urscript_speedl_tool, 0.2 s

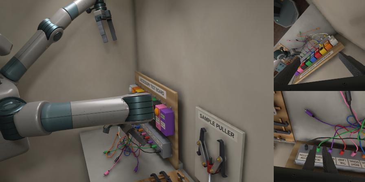R -8 591 1072, 56 81 19, -32 0 95, 20. L -162 86 1394, 22 97 -6, 28 0 96, 128. Base. Camera 1572, -2 28 96, 100 6 0

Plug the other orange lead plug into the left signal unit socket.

speedl(in_tool([0.049, -0.001, -0.090, 0.00, 0.00, 0.00]), a=5) # right
rq_move(216) # right
speedl(in_tool([0.000, 0.000, 0.000, 0.00, 0.00, 0.00]), a=5) # left
rq_move(0) # left
set_base([0.000, 0.000, 0.00])
